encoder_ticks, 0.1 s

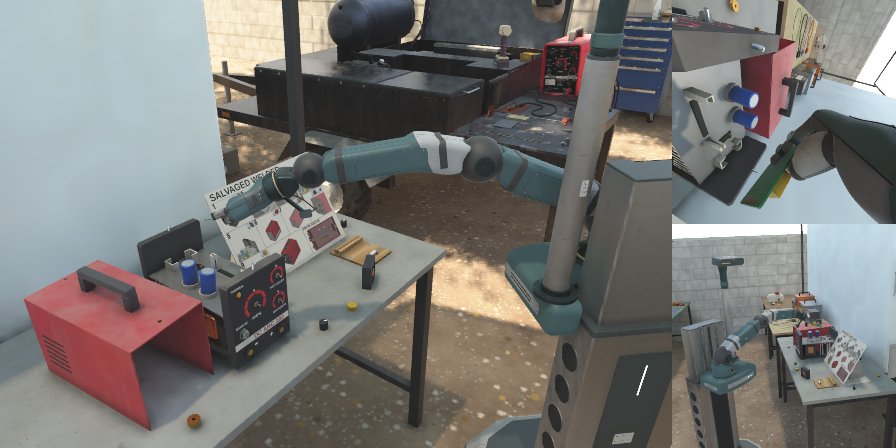R joints -85 59 40 15 -72, 168 863 297, 63 60 -50, -70 72 -2, 0, tips 9 50 120, 21 43 122, 5 54 127. Torso joints 568. Base. Camera -911 705 816, 89 -8 -46, -10 -99 -2
1085,2720,2499,2224,1230,0,9,50,120,21,43,122,5,54,127,568,0,0,2048

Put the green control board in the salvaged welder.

1082,2733,2518,2204,1227,0,21,81,99,18,23,109,5,36,116,568,0,0,2048
